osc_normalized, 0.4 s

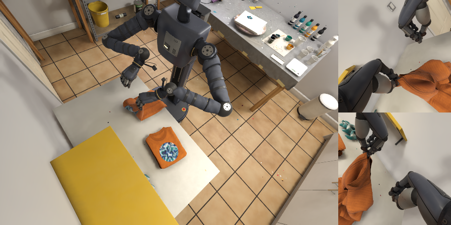R 457 -48 208, 36 -9 -93, 91 24 33, 0, tips 11 45 120, 22 48 125, 3 52 126, -13 51 122, -28 53 109. L 498 111 208, 37 -9 -93, -64 69 -32, 0, tips 15 -46 124, 23 -54 127, 8 -53 127, -12 -47 122, -28 -49 109. Base. Camera 803 461 1040, -42 -21 -89, -65 74 13

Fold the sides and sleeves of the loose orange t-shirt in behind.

[0.013, -0.021, -0.001, 0.000, 0.007, 0.000, 0.93, 0.001, -0.070, 0.005, 0.002, 0.054, 0.014, -0.006, 0.057, 0.009, 0.000, 0.060, 0.003, -0.003, 0.056, 0.003, 0.032, -0.005, 0.001, 0.000, 0.000, 0.000, 1.00, 0.000, 0.000, 0.000, 0.000, 0.000, 0.000, 0.000, 0.000, 0.000, 0.000, 0.000, 0.000, 0.000, 0.000, 0.000, 0.000, 0.000, 0.000]
